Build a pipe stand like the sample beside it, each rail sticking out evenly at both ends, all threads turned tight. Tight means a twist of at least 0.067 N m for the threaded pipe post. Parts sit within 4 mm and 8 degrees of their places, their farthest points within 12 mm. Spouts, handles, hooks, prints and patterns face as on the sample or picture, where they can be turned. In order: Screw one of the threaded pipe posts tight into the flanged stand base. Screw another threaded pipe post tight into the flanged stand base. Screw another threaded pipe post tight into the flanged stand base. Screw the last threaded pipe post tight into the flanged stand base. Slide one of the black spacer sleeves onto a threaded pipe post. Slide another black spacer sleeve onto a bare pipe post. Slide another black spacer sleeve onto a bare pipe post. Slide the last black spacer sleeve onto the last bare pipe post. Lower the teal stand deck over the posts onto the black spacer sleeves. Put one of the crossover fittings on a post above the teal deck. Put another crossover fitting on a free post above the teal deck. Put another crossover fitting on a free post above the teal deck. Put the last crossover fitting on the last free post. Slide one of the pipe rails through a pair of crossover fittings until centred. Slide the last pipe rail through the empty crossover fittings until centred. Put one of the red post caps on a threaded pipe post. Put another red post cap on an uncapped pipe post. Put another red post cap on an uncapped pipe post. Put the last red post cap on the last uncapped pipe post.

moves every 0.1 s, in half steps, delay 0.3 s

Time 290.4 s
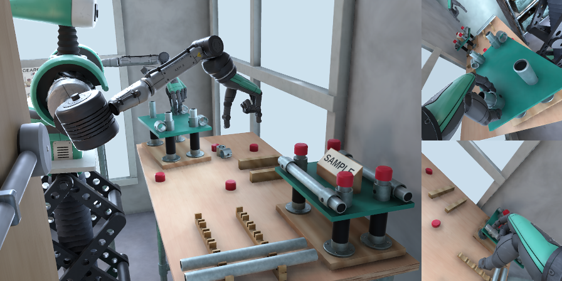C518 R523571504500600500590500543055t515499624i515594626m506544575r490540567l479539559e443550437 L463600665509600502460502592042t516483624i524426625m507427625r490458557l478459552e369553682

Lr500501505l500500502
Lr500500502l500500502
hold
Lt500499500
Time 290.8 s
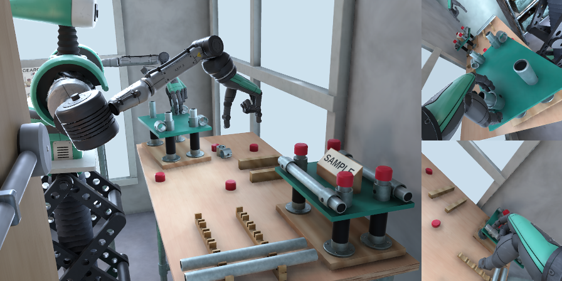C518 R523571504500600500590500543055t515499624i515594626m506544575r490540567l479539559e443550437 L463600665509600502460502592054t515488624i524419625m506419625r490459564l479461558e369553682

hold
L500496500
L500480500
L500458500
L500438500
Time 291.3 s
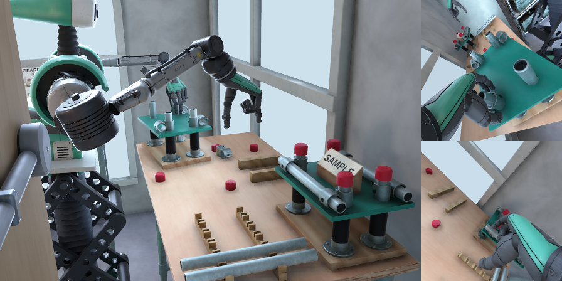C518 R523571504500600500590500543055t515499624i515594626m506544575r490540567l479539559e443550437 L463600665509600502460502592054t515488624i524419625m506419625r490459566l478461559e369553682

L500428500
L500434500
L500448500
L500470500
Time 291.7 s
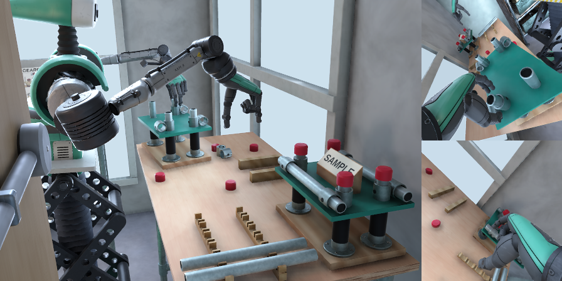C518 R523571504500600500590500543055t515499624i515594626m506544575r490540567l479539559e443550437 L463590665509600502460502592053t515488624i524419625m506419625r490459566l478461560e370552682

hold
hold
hold
hold
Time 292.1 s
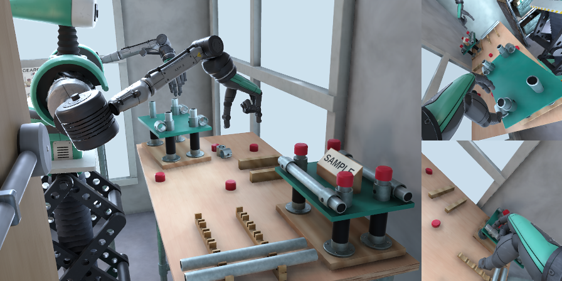C518 R523571504500600500590500543055t515499624i515594626m506544575r490540567l479539559e443550437 L463581665509600502460502592053t515488624i524419625m506419625r490459566l478461560e372553682

B500500499
B500500491
B501500477
B501500461
B501500447
B501500436
B502500430
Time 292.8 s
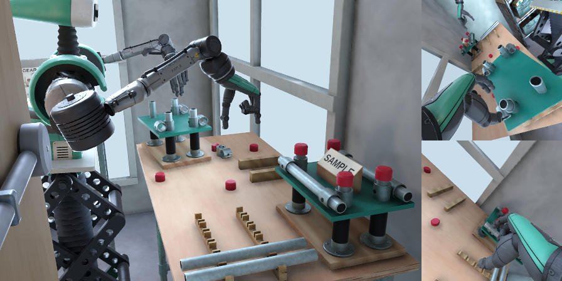C518 R520571498500600500592500539055t515499624i515594626m506544575r490540567l479539559e436550434 L468581661509600501464502593053t515488624i524419625m506419625r490459566l478461560e380553683

B502500430
B502500433
B501500440
B501501451
